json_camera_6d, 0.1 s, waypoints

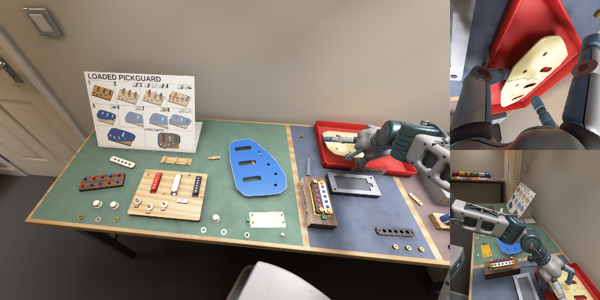R 520 -12 746, 28 10 96, 26 -96 2, 61, tips 0 -50 159, 124 0 138, 0 30 154, -124 0 139. Base. Head 35 50. Camera 641, 0 -64 -77
{"arm": {"position": [0.520, -0.012, 0.746], "rotation": [-0.924, -0.243, 0.295, 0.262, -0.965, 0.024], "gripper": 0.061, "thumb": [0.000, -0.050, 0.159], "index": [0.124, 0.000, 0.138], "middle": [0.000, 0.030, 0.154], "ring": [-0.124, 0.000, 0.139]}, "base": [0.000, 0.000, 0.000], "head": [0.606, 0.880]}

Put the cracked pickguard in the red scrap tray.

{"arm": {"position": [0.522, -0.011, 0.756], "rotation": [-0.950, -0.224, 0.216, 0.267, -0.943, 0.199], "gripper": 0.062, "thumb": [0.000, -0.051, 0.159], "index": [0.124, 0.000, 0.138], "middle": [0.000, 0.031, 0.155], "ring": [-0.124, 0.000, 0.138]}, "base": [0.000, 0.000, 0.000], "head": [0.590, 0.879]}
